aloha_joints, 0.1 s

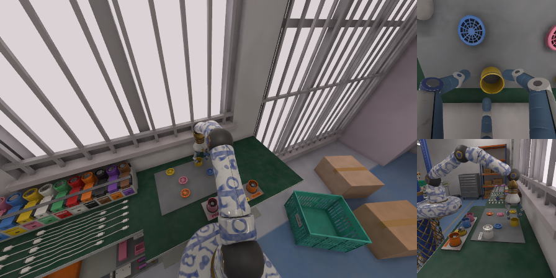R joints 17 58 13 63 -13 60 -64, 647 -112 835, -1 0 -100, 50 86 -1, 65, tips 0 -40 147, 35 20 147, -35 21 147. Torso joints 514. Base. Camera 18 116 1549, 70 -32 -63, -42 -91 0
[0.302, 1.019, 0.223, 1.108, -0.221, 1.047, -1.114, 0.46, 0.000, -0.040, 0.147, 0.035, 0.020, 0.147, -0.035, 0.021, 0.147, 0.514, 0.000, 0.000, 0.000]

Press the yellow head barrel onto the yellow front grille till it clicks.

[0.269, 1.079, 0.221, 1.012, -0.222, 1.073, -1.099, 0.46, 0.000, -0.040, 0.147, 0.035, 0.020, 0.147, -0.035, 0.020, 0.146, 0.514, 0.000, 0.000, 0.000]
